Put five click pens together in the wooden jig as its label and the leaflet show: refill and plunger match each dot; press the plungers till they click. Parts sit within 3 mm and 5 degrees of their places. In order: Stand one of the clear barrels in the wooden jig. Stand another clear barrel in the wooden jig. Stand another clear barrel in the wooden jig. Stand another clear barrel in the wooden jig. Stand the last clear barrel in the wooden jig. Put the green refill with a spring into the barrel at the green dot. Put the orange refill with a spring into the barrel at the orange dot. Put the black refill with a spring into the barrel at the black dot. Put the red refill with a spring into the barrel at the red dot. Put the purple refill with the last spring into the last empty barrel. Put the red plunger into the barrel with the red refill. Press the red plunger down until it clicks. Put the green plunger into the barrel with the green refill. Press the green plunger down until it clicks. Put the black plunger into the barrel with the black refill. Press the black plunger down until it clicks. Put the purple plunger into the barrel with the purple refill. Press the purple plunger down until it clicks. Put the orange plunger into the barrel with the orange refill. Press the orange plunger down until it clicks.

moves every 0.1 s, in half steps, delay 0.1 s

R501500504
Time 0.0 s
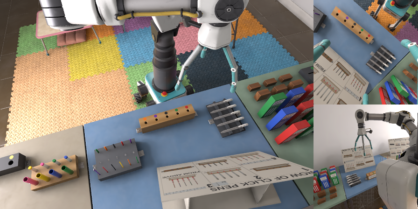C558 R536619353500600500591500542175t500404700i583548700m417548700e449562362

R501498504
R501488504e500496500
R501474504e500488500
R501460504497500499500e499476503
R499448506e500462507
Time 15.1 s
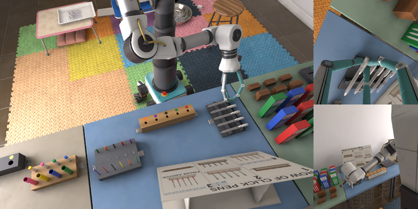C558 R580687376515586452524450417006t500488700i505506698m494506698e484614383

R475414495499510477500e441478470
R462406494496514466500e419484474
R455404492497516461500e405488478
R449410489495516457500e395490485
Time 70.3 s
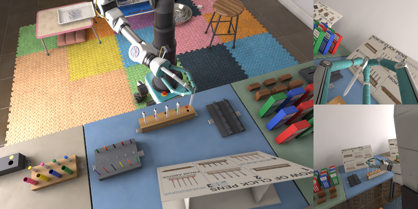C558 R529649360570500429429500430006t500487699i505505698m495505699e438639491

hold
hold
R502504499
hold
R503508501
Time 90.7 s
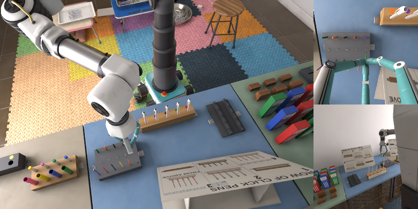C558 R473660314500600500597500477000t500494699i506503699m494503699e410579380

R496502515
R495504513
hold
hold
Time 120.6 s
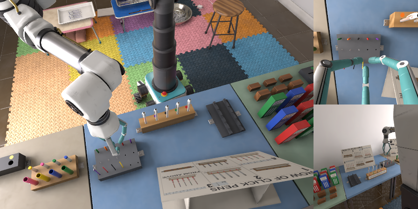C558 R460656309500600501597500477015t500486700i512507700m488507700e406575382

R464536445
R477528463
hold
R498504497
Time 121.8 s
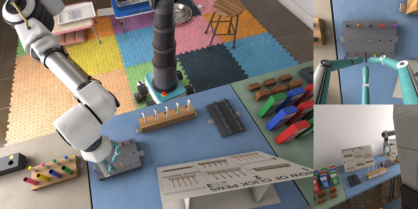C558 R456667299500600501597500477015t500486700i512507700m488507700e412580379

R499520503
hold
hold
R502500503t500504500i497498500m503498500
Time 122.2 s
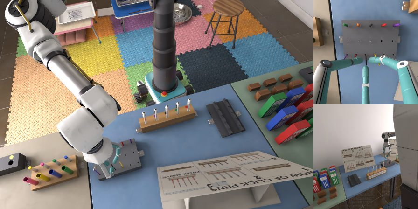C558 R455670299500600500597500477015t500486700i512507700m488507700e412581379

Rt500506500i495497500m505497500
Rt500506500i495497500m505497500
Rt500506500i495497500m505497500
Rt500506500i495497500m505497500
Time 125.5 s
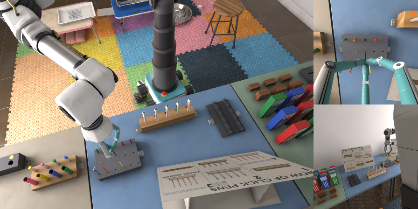C558 R456660311500600500597500477000t500494699i506504700m494503700e403575385

hold
R498502501
hold
R498504501
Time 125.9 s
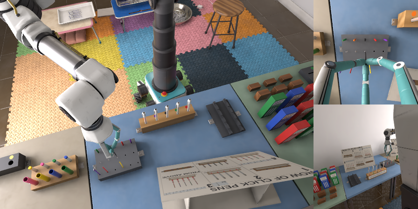C558 R456660311500600500597500477000t500494699i506504700m494503700e403575385

R501506502
R501506502
hold
hold
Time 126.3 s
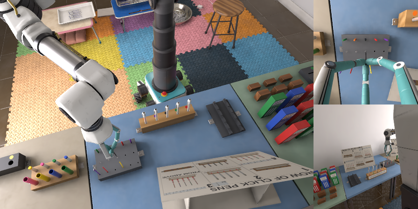C558 R456661310500600500597500477000t500494699i506504700m494503700e403575385

hold
hold
hold
hold
hold
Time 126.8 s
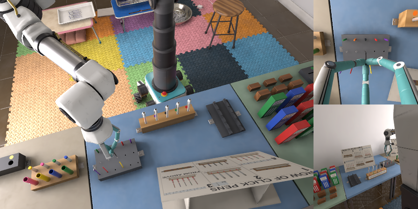C558 R456661310500600500597500477000t500494699i506504700m494503700e403575385

hold
R501492502
R501482502
R500480500
Rt500501500m504499499
R498496501
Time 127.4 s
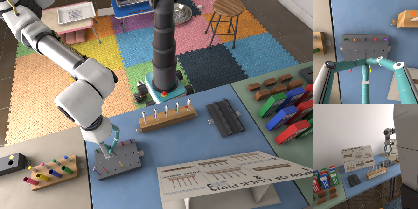C558 R456659310500600500597500477000t500494699i506504700m494503700e403575385

R498502501
hold
hold
hold
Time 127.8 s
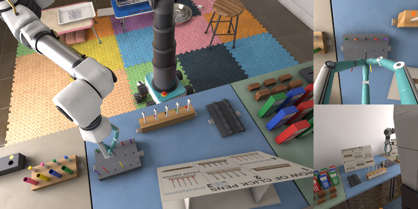C558 R456659310500600500597500477000t500493700i506504700m495503700e403575385

R503500501
R503498498
R502498496
R502502499
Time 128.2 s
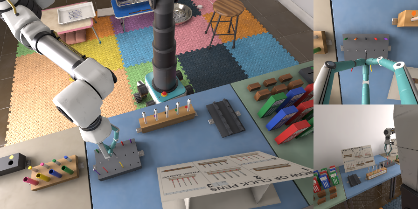C558 R456659309500600500597500477000t500493700i506504700m495503700e403575384

Rt500502499m502498499
hold
hold
hold
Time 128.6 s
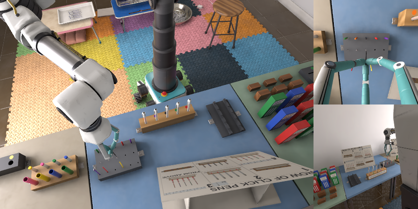C558 R456659309500600500597500477000t500493699i506504700m494503700e403575384

hold
R501498502
R502496499
R502494496
R503496493
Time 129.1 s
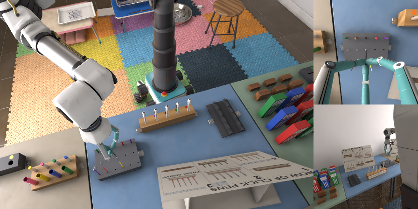C558 R456659309500600500597500477000t500493699i506504700m494503700e404575384

hold
hold
hold
hold
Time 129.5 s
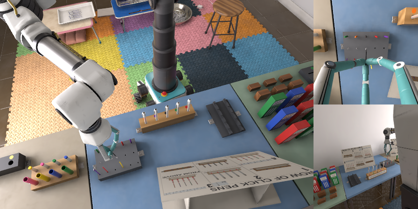C558 R456658308500600500597500477000t500494699i506504700m494503700e404575384

hold
hold
R501504504
R500508507
R499510513
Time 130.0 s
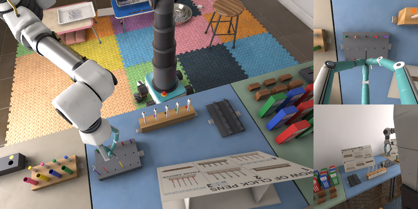C558 R456659308500600500597500477000t500494699i506504700m494503700e404575384

R497506517498500501500
R496504522494500499500
R495502525489500498500
R493502532479500495500
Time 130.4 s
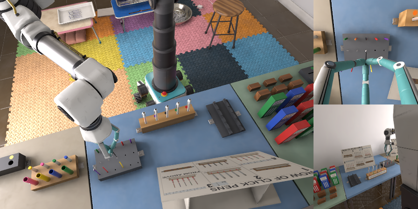C558 R455660311500600498597499477000t500494699i506504700m494503700e401574386

R492504537473500492500
R488504540469500490500
R490506541466500489500
R490508541466500489500
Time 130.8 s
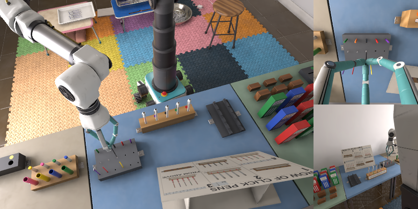C558 R454660315505598481597491477000t500494699i506504700m494503700e390569396

R491512540466500489500
R491514540466500489500
R492516537465500488500
R493518539465498488500
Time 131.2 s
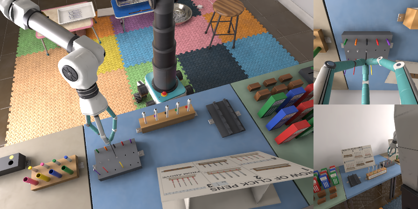C558 R452662320510592462596481480000t500494699i506504700m494503700e383563405

R493518539468498488500
R494514533472498490500
R496510529478498493500
R499504520
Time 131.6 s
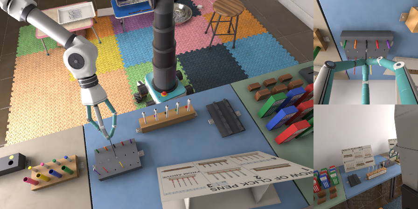C558 R451664324515584448595473484000t500494699i506504700m494503700e380558410

R500498514
R500492510
R500492510499500498500
R500492510
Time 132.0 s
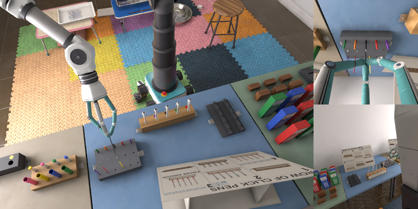C558 R451663326516582445595472485000t500494699i506504700m494503700e379556412

R498492508
hold
hold
R501500504
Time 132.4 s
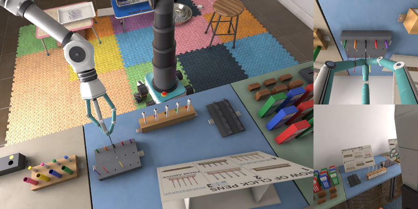C558 R451662327516582445595471485000t500494699i506504700m494503700e378555413

hold
Ri498497499m503499499
hold
R500494493507500503500
R502482479519502506500
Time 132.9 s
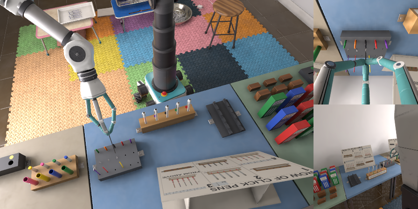C558 R451661327516582445595471485000t500493699i506503700m495503700e378555413

R509474467531500510500
R514474464541500513500i497499499
R517480464543498514500
R518482463543500514500
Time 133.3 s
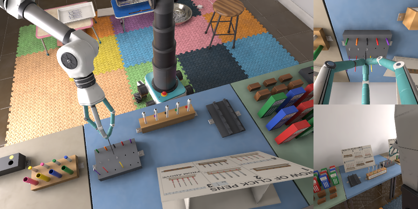C558 R452658321511592462596481480000t500493699i506503700m495503700e382560407

R518486463542500512500
R519488460542500512500
R516492460542500512500e574548420
R516494460540500512500
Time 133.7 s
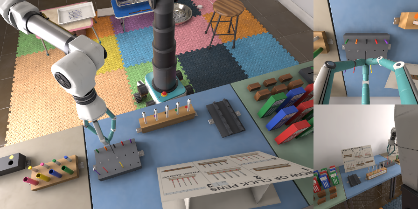C558 R454657316504599486597492477000t500493699i506503700m495503700e392570395

R516496463531500510500
R514502468
R512506475
R506512481
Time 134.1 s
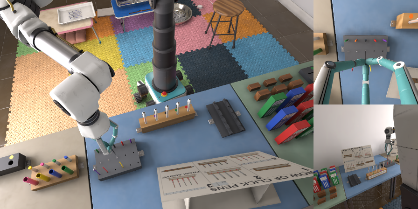C558 R456656311501600500597500477000t500493699i506503700m495503700e402575386

R504512488
hold
hold
hold
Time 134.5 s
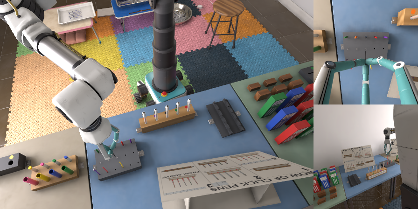C558 R456658309500600500597500477000t500493699i506503700m495503700e404577384

hold
R501502509
R500504514
R500506514
R500506510
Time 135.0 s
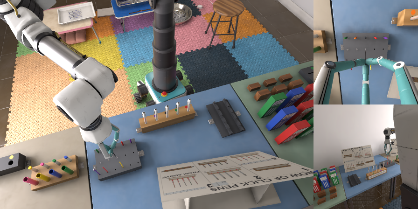C558 R456658310500600500597500477000t500493699i506503700m495503700e403576385

Ri497500499m502498498
hold
hold
hold
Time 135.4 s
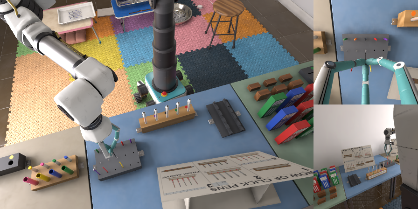C558 R456659310500600500597500477000t500494699i505504699m494503699e403576385

R500498507
R501496512
R500498510
R500502507
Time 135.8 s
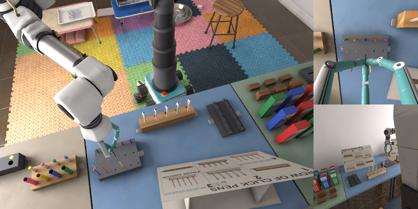C558 R456658311500600500597500477000t500494699i505504699m494503699e402576386

Ri498498499m503499499
hold
hold
hold
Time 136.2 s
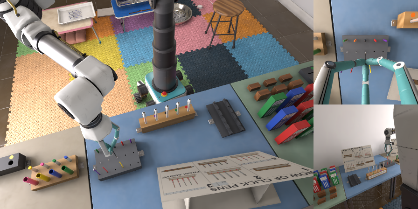C558 R456659311500600500597500477000t500494699i506504699m494503699e402576386

R500498507
R498498508
hold
R499502506
hold
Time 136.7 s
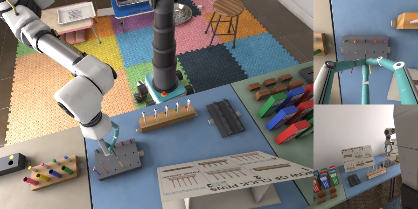C558 R456659312500600500597500477000t500494699i506504699m494503699e401576386

hold
hold
hold
R499504503
R499510503i497498499m503500500
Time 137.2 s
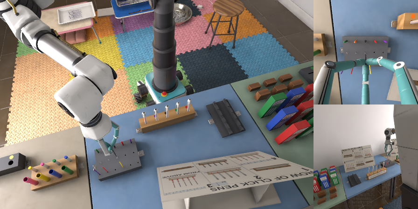C558 R456659312500600500597500477000t500494699i506504699m494503699e401576386

R499512503
R502512503
R502508503
hold
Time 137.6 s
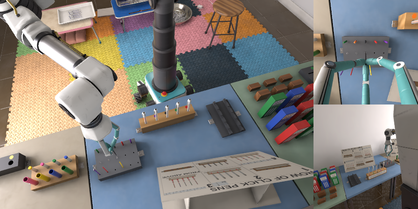C558 R456661312500600500597500477000t500494699i506504699m494504700e401576386

R499502503
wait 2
R501490502
R501482502
R504480495m503498499
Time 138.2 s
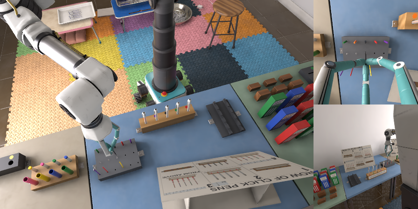C558 R455660312500600500597500477000t500494699i506504699m494504700e401576386

R503488491
R505498489
R503502493
hold
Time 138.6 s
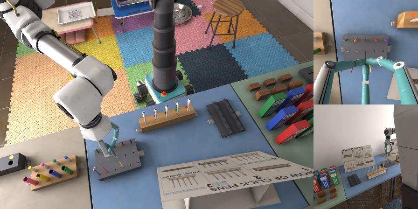C558 R456659311500600500597500477000t500494699i506504700m494503700e403577385

R499502503
hold
hold
hold
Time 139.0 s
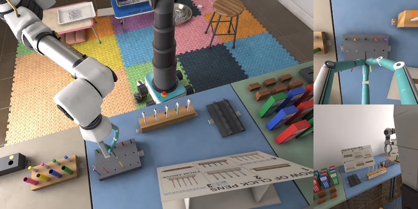C558 R456659310500600500597500477000t500494699i506503700m494503700e403577386

R502498503
hold
R504498502
R501502502
hold
R501502502
